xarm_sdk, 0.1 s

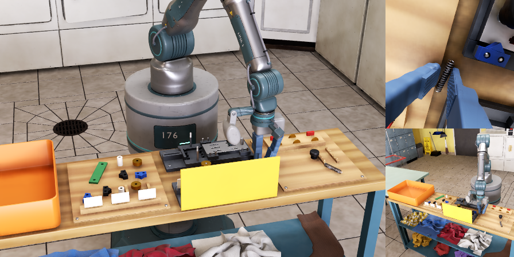R 507 224 813, 0 0 -100, 14 -99 0, 17. Base. Camera 1927 -116 1725, -87 9 -48, 10 99 0
arm.set_servo_cartesian([507.3, 223.7, 812.6, 179.8, 0.1, 8.1])
arm.set_gripper_position(160)
base.move(0.0, 0.0, 0.0)

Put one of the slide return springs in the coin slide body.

arm.set_servo_cartesian([506.3, 227.6, 813.2, 179.8, 0.0, 8.1])
base.move(-0.1, 0.2, 0.0)
